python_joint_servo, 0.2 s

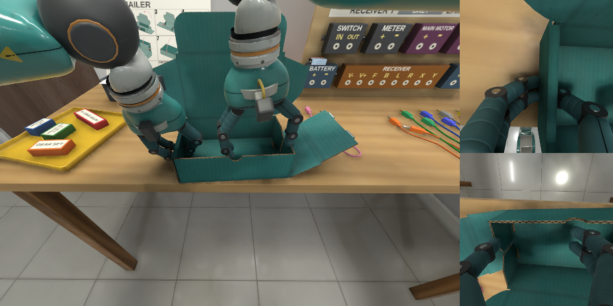R joints 74 29 -67 93 65 -98 -19, 439 -54 63, 5 -15 -99, -6 99 -15, 94, tips 0 -57 145, 12 54 147, -12 54 146. L joints 54 41 -58 107 -135 83 -18, 462 109 25, 31 -7 -95, 3 -100 9, 4, tips 0 21 145, 12 -1 145, -12 -1 146. Torso joints 483. Base. Head 0 42. Camera 191 0 265, 74 0 -67, 0 -100 0
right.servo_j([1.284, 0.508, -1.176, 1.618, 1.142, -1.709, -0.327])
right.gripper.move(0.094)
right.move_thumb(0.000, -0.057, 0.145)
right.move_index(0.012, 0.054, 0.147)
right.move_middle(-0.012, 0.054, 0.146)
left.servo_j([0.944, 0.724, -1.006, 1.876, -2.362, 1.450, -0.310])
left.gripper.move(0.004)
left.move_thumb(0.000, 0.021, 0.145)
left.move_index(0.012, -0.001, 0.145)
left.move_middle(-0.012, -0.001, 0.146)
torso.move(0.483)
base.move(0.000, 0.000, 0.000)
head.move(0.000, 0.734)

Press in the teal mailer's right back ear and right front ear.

right.servo_j([1.276, 0.514, -1.173, 1.623, 1.140, -1.696, -0.330])
right.gripper.move(0.079)
right.move_thumb(0.000, -0.053, 0.146)
left.servo_j([0.945, 0.725, -1.006, 1.876, -2.361, 1.449, -0.311])
left.gripper.move(0.000)
left.move_thumb(0.000, 0.007, 0.139)
left.move_index(0.012, 0.003, 0.143)
left.move_middle(-0.012, 0.008, 0.141)
